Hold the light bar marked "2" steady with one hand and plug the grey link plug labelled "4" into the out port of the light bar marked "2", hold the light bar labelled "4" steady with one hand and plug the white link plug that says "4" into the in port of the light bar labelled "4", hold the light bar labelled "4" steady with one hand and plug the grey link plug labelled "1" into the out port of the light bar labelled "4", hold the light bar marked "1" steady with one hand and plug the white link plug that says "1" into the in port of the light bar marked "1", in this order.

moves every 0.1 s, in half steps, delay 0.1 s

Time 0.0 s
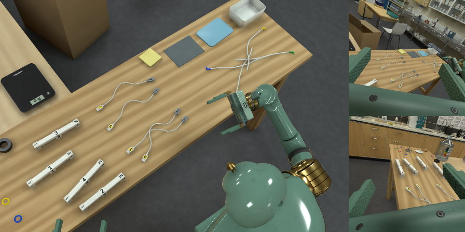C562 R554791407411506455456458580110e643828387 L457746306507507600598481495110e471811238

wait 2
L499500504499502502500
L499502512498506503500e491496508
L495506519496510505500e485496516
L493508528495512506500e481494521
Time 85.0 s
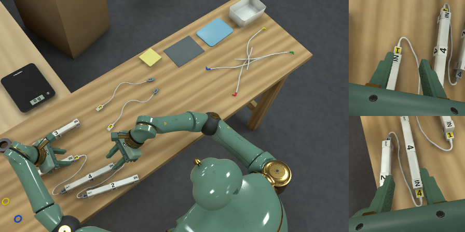C562 R464827375441573465449500586042e555820417 L422829380552581527547500412042e435802310

R579476503 L531472441
R557484502 L525480456
R534490502e519506512 L515488471
R516496500
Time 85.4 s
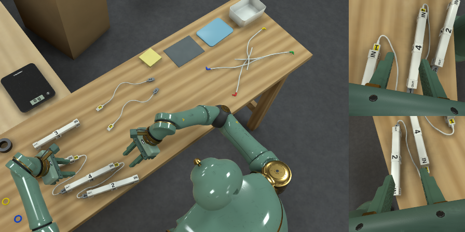C562 R478822376441573465449500586042e565820425 L428824369551581527547500412042e433803295

hold
R501500498500500500500
hold
hold
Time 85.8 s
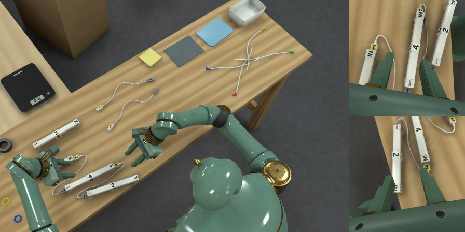C562 R479822376441573465449500586042e566820426 L428823368552581527547500411042e433803293

hold
hold
hold
hold
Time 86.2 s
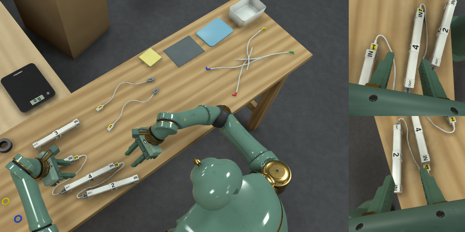C562 R479822376441573465449500586042e566821426 L428823368552581527547500411042e433803293

hold
hold
hold
hold
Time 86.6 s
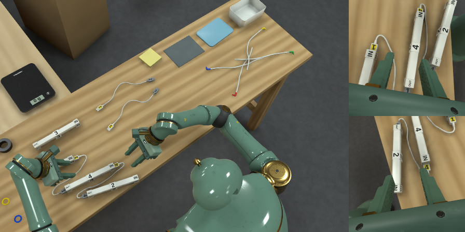C562 R479822376441573465449500586042e566821426 L428823368552581527546500411042e433803293

done
